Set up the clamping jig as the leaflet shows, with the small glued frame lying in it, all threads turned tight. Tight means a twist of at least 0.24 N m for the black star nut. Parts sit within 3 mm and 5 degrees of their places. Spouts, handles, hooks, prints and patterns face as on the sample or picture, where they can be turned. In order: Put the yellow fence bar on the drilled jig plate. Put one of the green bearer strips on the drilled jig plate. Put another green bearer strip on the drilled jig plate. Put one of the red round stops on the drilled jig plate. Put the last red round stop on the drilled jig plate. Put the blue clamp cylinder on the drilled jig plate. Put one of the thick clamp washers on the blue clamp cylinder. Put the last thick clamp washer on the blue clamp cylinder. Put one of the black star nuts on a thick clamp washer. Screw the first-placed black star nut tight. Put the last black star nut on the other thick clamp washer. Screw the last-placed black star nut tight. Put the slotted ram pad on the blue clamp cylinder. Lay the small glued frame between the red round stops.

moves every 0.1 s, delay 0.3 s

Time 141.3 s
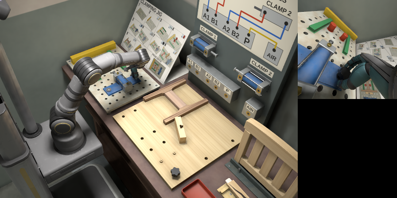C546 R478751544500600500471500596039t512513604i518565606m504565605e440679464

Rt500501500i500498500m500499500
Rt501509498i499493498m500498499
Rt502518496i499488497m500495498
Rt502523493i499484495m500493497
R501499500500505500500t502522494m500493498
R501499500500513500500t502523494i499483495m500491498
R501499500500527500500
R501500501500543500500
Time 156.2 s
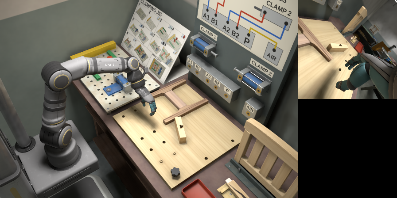C546 R498740469501600501562500421048t513509605i518570606m503570606e416672448

R525501433
R525500433500502500500
R526500433
R526502433
R526503434500501500500
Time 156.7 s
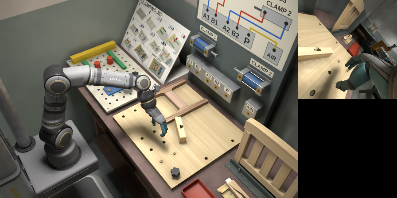C546 R509740441500600501560500420048t513509605i518570606m503570606e417671442

R524507437
R522511443499501500500
R516516459499501500500
R510518476
R504513490
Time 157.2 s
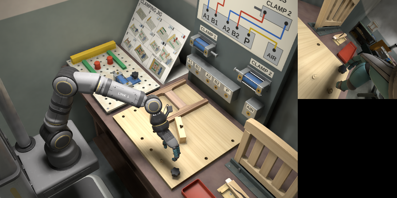C546 R520742413499600501558501419048t513509605i518570606m503570606e426674443

R501508496
hold
hold
hold
hold
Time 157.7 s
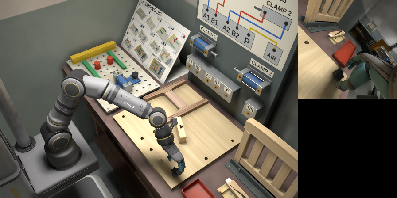C546 R523747405499600500558500418048t513509605i518570606m503570606e433677443

hold
hold
R501500501
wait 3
R503506498
R505512495
R505520495
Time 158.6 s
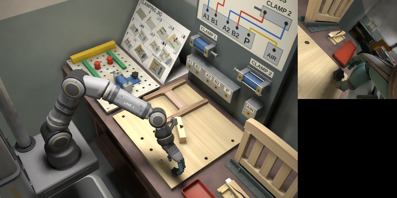C546 R523748405500600500558500418048t513509605i518570606m503570606e434677443

R503523497
R501520499
R501513500
hold
hold
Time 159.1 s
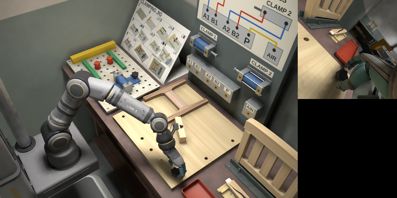C546 R525754403499600500558500418048t513509605i518570606m503570606e437679444

R500501500
hold
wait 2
Rt500505500i500496500m500495500
hold
Rt500505500i500495500m500495500
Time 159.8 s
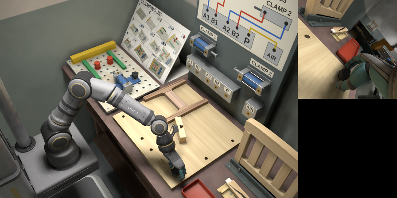C546 R525757403500600500558500418048t513509605i518570606m503570606e438680445

Rt500505500i500495500m500494500
Rt500504500i500494500m500494500
Rt500504500i500494500m500494500
Rt500504500i500494500m500499500
Rt500499500i500493500
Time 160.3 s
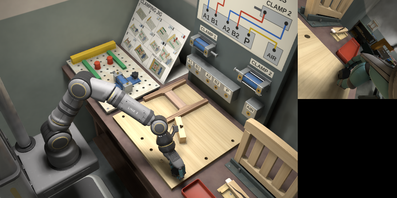C546 R525757403500600500558500418036t513515605i518564606m503563606e438680445

Rt500505499i500496499m500497499
Rt501515497i500492497m500494498
Rt502520496i499491497m500493498
Rt501516497i499492498m500495499
R500498500t501517496i499490498m501494498
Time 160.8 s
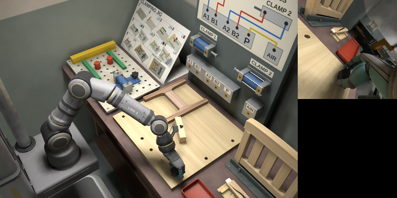C546 R525757403500600500558500418032t513515605i518558606m503560605e438680445

R500496500
R500492500
R500489500
R498485505
R492481513500498500500
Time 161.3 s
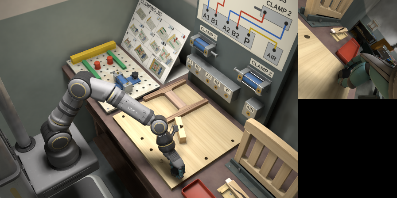C546 R525756403500600500558500418030t513517605i517558606m503560605e438680445

R484480526500495500500
R475482539500492500500
R468486549500491500500
R465490554500490500500t501517496i500489497m500493498
R464493556500489501500t501520495i500487496m500492498
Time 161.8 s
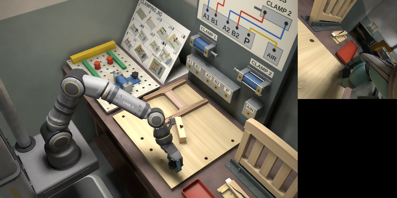C546 R521749409500600500560500420030t513517605i517558606m504560605e433677444

R464495556500489501500t501522494i500486496
R463496556500489501500t501523493m500491497
R463496557500489500500t502523493i499486496
R463496557501489500500
R464495557501489500500
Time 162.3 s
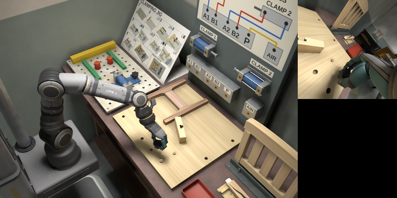C546 R506745432500600500572500430029t513517605i518558605m503560606e415670436

R464495556500489501500
R464496556500490501500
R463496556500490501500
R463496557500490501500
R463496557500489501500
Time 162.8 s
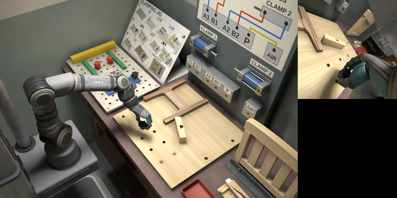C546 R490744456501600500582499443029t513517604i518558605m503560605e407670427

R464496557500489501500
R464496556501489501500
R464496556501489500500
R464496556501489500500
R464496556500489500500
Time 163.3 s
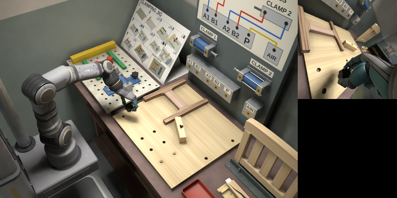C546 R474742480500600499590500456029t513517604i518558605m503560605e406669428

R464497556500489501500
R464498556500489501500
R465502554501490501500
R468508550501490500500
R475513539501492500500
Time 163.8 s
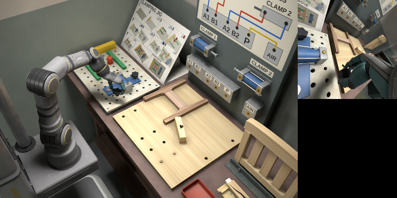C546 R458740504500600499596500471029t513517604i518558605m503560605e407669437

R485517524
R494515511
R499510503
R500505500
hold
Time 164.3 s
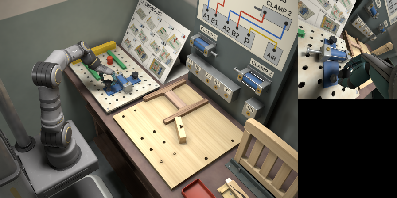C546 R447745521500600500598500482029t513517604i518558605m503560605e407672449

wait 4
R502500499
hold
hold
R501499499
hold
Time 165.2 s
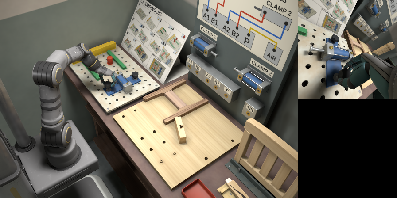C546 R446747521500600500598500483029t513517604i518558605m503560605e407672451

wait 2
R501502501
R501504501
R501507501
R501508500
R501507500
R501506500
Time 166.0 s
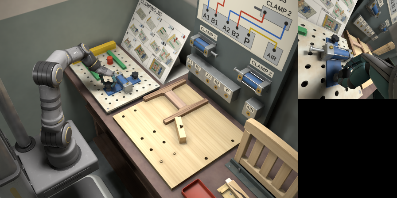C546 R447748521500600500598500483029t513517604i518558605m503560605e407672451

R501504500
R501502499500503500500
R501502499500522500500e497507519
R502502499500544500500
R501501499500560500500t500523494
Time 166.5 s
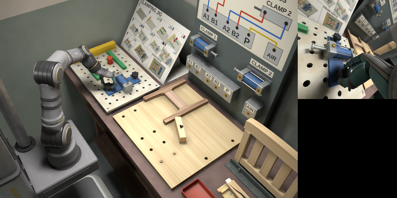C546 R447750522500600500598500483029t513517604i518558605m503559605e407672452

R501501499500563500500
R500498499499546500500
R500496499
R500495499500509501500
hold
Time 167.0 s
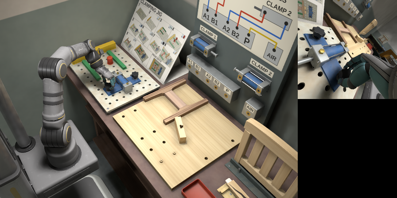C546 R447750522500600501573500431029t512517604i518558605m503560605e408678465

hold
hold
Rt501512498i499493498m501495499
Rt500499500i500499500m500499500
Ri500501500m500501500
Rt500499500i500501500m500502500
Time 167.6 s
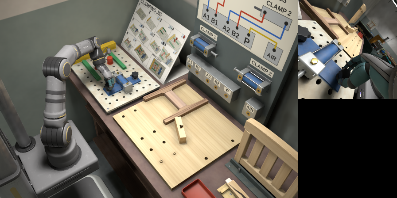C546 R447750521499600500556500417029t512517604i518558605m503560605e409681469

Rt500498500i500502500
Rt500497500i500502500m500502500
Rt500493499i500509499m500507499
Rt501495499m500506499
Rt501497500i499506500
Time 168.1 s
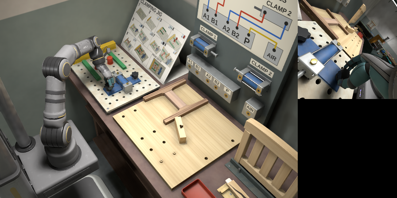C546 R447749521500600500556500417035t512515605i518561606m503563606e409681469

Rm500501500
R507500497
R518501494t500501500i500499500
R525501488
R525501481
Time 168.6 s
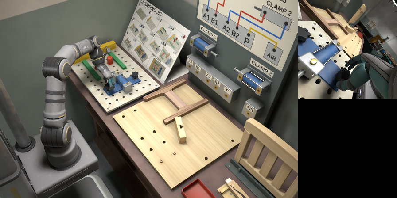C546 R447749521499600500556500417047t513509604i518569606m503569605e409681469

R517500475
R504500471t499507500
R490500474t495508500
R477501482t492507500
R472501496t490502500
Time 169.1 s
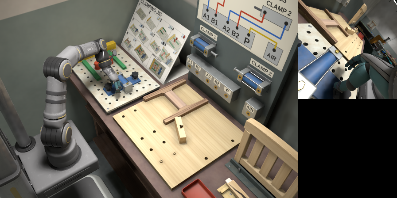C546 R455750516500600501556501417051t518505604i518568606m503569605e411679467

R473501511t491497500
R483501521t494492500
R497501527t498490501
R511501524t501489501
R523500517t505491501
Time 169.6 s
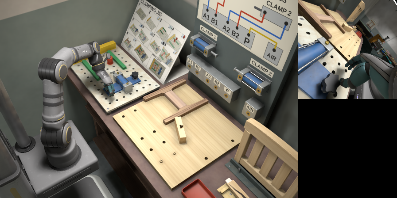C546 R447750512500600500556501417037t509519604i518568606m503569605e409676461

R528500503t509496501
R526500489t511501501
R517501478t509506501
R505501472t505511501
R491501474t500513500
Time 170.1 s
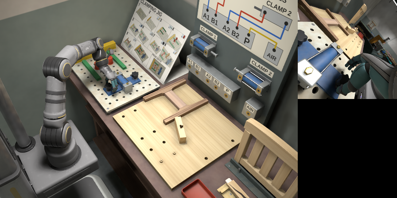C546 R452750519499600500556501417056t508500604i518568606m503569605e410680468

R478501482t496513500
R472501495t493508500
R473501510t491501500
R482502523t489494500
R493503533t491488501
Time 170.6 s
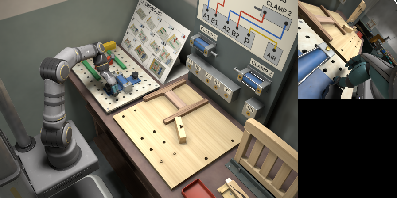C546 R452750510500600501555501417039t522517604i518568606m503569605e410676461

R501504533t496483502
R505503523t504482502
R505502511t507489501
Rt505496501
Rt504502500
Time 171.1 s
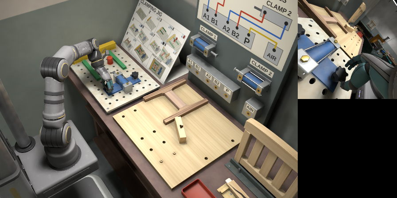C546 R446750519499600500556500417043t505513604i518568606m503569605e409679467

hold
Rt501504500
hold
R502500499
R512499496
R523498492
R526498485
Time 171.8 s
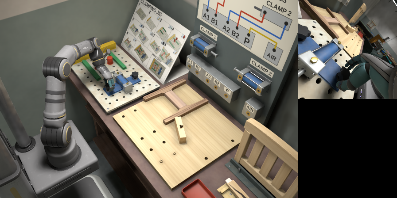C546 R447751521499600500556500417047t512509604i518568606m503569605e409681469

R523499478
R511499473t500506500
R498499471t497508500
R483500478t493508500
R473500488t491504500
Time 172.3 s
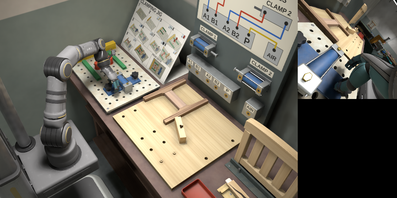C546 R454751518499600500556501417052t515504605i518568606m503569605e411680468

R472501504t490499500
R477501517t492495500
R489502528t496492500
R499503533500498500500t500490500
R504503526500492500500t503490500
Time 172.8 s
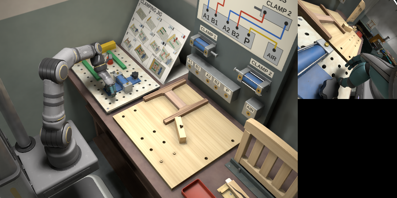C546 R450750510500600501556501417038t514518604i518568606m503569605e409676461

R504502516500482500500t507493501
R502500506500466500500t505497501
R500499502500452500500t504501501
R500499500500443500500t502503500
R499499500500440500500
